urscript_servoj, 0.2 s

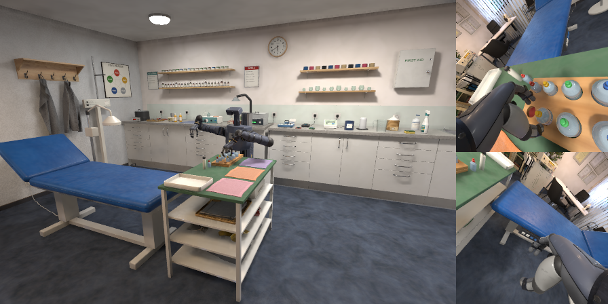R joints 108 74 -73 125 91 -86 37, 436 -274 173, 0 0 -100, 97 26 0, 57, tips 15 11 124, 24 83 125, 6 83 125, -10 40 66, -21 39 60. L joints 79 78 -61 108 89 -71 8, 512 360 89, 0 0 -100, -92 38 0, 51, tips 15 -14 125, 23 -80 125, 7 -79 125, -10 -41 66, -21 -40 59. Torso joints 453. Base. Camera 1876 1905 625, -64 -73 -24, -75 67 -1
servoj([1.8874, 1.2940, -1.2783, 2.1743, 1.5952, -1.4963, 0.6529]) # right
rq_move(104) # right
set_thumb([0.015, 0.011, 0.124]) # right
set_index([0.024, 0.083, 0.125]) # right
set_middle([0.006, 0.083, 0.125]) # right
set_ring([-0.010, 0.040, 0.066]) # right
set_little([-0.021, 0.039, 0.060]) # right
servoj([1.3759, 1.3591, -1.0601, 1.8864, 1.5471, -1.2468, 0.1372]) # left
rq_move(120) # left
set_thumb([0.015, -0.014, 0.125]) # left
set_index([0.023, -0.080, 0.125]) # left
set_middle([0.007, -0.079, 0.125]) # left
set_ring([-0.010, -0.041, 0.066]) # left
set_little([-0.021, -0.040, 0.059]) # left
set_torso([0.453])
set_base([0.000, 0.000, 0.0000])

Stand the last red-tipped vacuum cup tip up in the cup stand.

servoj([1.8863, 1.2933, -1.2792, 2.1730, 1.5944, -1.4956, 0.6524]) # right
servoj([1.4209, 1.2868, -1.0377, 1.8201, 1.5415, -1.3197, 0.1369]) # left
rq_move(119) # left
set_thumb([0.015, -0.013, 0.125]) # left
set_ring([-0.010, -0.041, 0.065]) # left
set_little([-0.022, -0.040, 0.058]) # left
